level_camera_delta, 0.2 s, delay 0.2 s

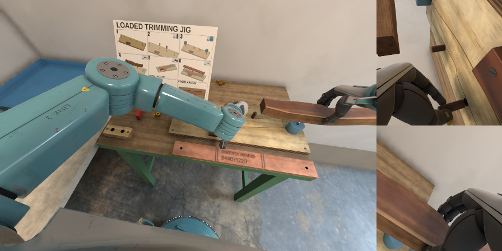R 437 359 301, 2 100 2, 31 -3 95, 48, tips 15 17 124, 24 83 125, 6 76 125. L 153 435 396, -26 61 74, -94 3 -35, 2, tips 16 -36 124, 16 -60 125, 7 -44 66. Base. Camera 488, 0 82 58, 100 0 0

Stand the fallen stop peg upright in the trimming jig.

R500498500500500500485t503534490i498479497m501488497 L500508500499500499498t501496499i500504499m500500500 B500500500
